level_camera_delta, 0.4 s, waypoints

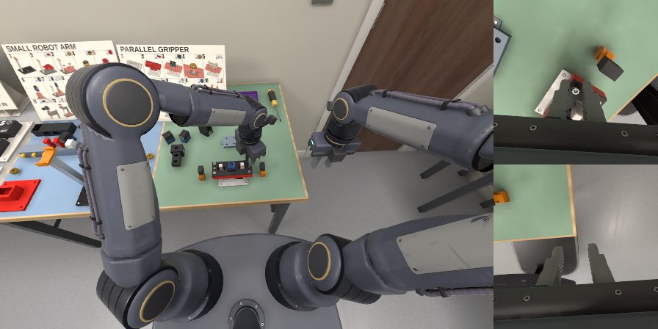R 221 498 313, 0 100 0, 100 0 7, 32. L 10 592 389, 0 100 0, 55 0 -83, 16. Base. Head -4 58. Camera 670, 0 85 53, 100 0 0

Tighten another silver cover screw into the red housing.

R500500500500500500500 L497500502500405500500 B500500500
